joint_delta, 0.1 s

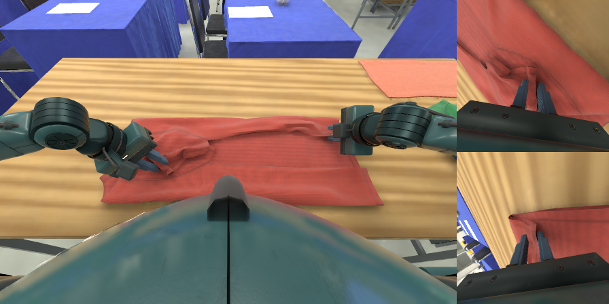R joints 81 76 -99 130 39 -60 159, 453 -298 825, 63 -1 -78, -78 -1 -63, 20. L joints 66 71 -77 139 72 -65 -81, 346 175 830, 24 -34 -91, -46 78 -42, 20. Torso joints 297. Base. Head 0 54. Camera 102 0 1215, 59 0 -81, 0 -100 0

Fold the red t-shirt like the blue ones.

R501508501509511494494501 L499508501507505500499500 B500500500 E500500
